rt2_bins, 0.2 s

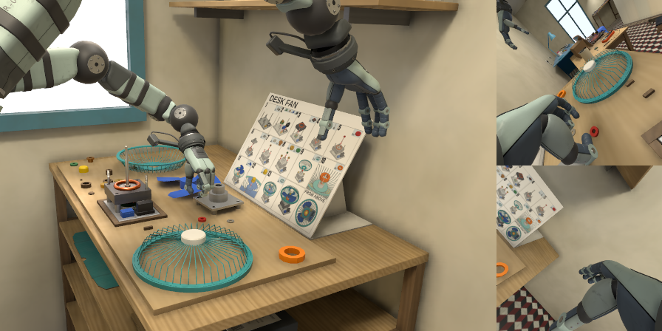R 621 -261 312, 0 0 -100, 100 0 0, 81, tips 13 -10 103, 18 89 104, 3 90 105, -11 90 102. L 562 158 68, -11 -12 -99, -11 99 -10, 19, tips 14 -18 91, 14 -61 92, 5 -37 63, -8 -34 56. Base. Camera 122 -782 469, 50 81 -30, 86 -52 4

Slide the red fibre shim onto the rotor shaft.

0 128 128 128 128 128 128 0 128 128 128 128 128 128 128 128 128 128 128 128 133 118 114 136 113 114 196 128 128 128 128 128 128 128 128 128 128 128 128 128 128 128
